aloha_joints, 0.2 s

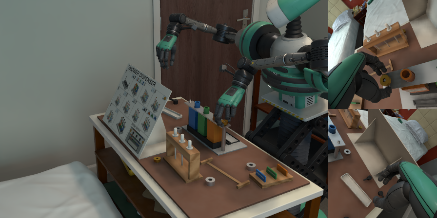R joints -42 80 71 115 101 -75 -13, 420 -389 1056, 0 0 -100, 86 50 0, 37, tips 15 21 124, 24 73 125, 6 73 125, -10 40 67, -21 39 60. L joints 128 36 -117 130 68 -80 113, 430 84 966, 0 0 -100, -95 -30 0, 35, tips 16 -23 124, 24 -72 125, 6 -73 125, -10 -40 66, -22 -39 59. Torso joints 238. Base. Camera 1270 1227 1627, -42 -82 -40, -89 46 -1
[2.238, 0.627, -2.046, 2.264, 1.191, -1.401, 1.969, 0.36, 0.016, -0.023, 0.124, 0.024, -0.072, 0.125, 0.006, -0.073, 0.125, -0.010, -0.040, 0.066, -0.022, -0.039, 0.059, -0.741, 1.389, 1.232, 2.010, 1.763, -1.304, -0.232, 0.38, 0.015, 0.021, 0.124, 0.024, 0.073, 0.125, 0.006, 0.073, 0.125, -0.010, 0.040, 0.067, -0.021, 0.039, 0.060, 0.238, 0.000, 0.000, 0.000]

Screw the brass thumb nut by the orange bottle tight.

[2.200, 0.503, -2.002, 2.159, 1.330, -1.587, 2.252, 0.38, 0.015, -0.021, 0.124, 0.024, -0.072, 0.125, 0.006, -0.073, 0.125, -0.010, -0.040, 0.066, -0.021, -0.039, 0.059, -0.741, 1.390, 1.232, 2.013, 1.762, -1.304, -0.229, 0.38, 0.015, 0.021, 0.124, 0.024, 0.073, 0.125, 0.006, 0.072, 0.125, -0.011, 0.040, 0.066, -0.022, 0.039, 0.060, 0.238, 0.000, 0.000, 0.000]
